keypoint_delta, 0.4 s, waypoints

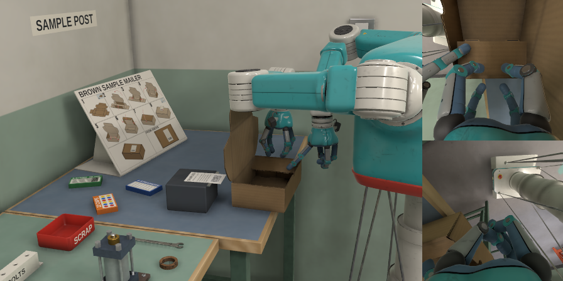R 304 506 1297, 4 100 -6, 9 -6 -99, 0, tips 0 25 79, -13 0 94, 0 -1 108, -100 0 105. L 178 466 1349, -5 100 -6, -91 -7 -41, 42, tips 0 29 123, 28 0 123, 0 -27 123, -27 0 123. Base. Camera 554, -1 30 95, 100 4 0

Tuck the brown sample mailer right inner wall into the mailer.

R537476520496500505500501506t500499506i495500488m500489489r501500501 L506527510486493487494502490t500501500i502500500m500498500r497500500 B500500500
